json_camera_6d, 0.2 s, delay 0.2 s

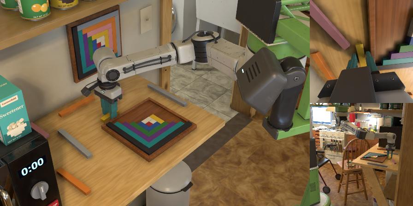R -168 35 1463, 0 80 60, 75 40 -53, 29. Base. Camera 1921, 0 -80 -60
{"arm": {"position": [-0.168, 0.035, 1.463], "rotation": [0.658, -0.446, 0.606, 0.753, 0.396, -0.526], "gripper": 0.029}, "base": [0.000, 0.000, 0.000]}

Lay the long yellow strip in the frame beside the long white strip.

{"arm": {"position": [-0.168, 0.035, 1.463], "rotation": [0.659, -0.447, 0.606, 0.753, 0.396, -0.526], "gripper": 0.000}, "base": [0.000, 0.000, 0.000]}
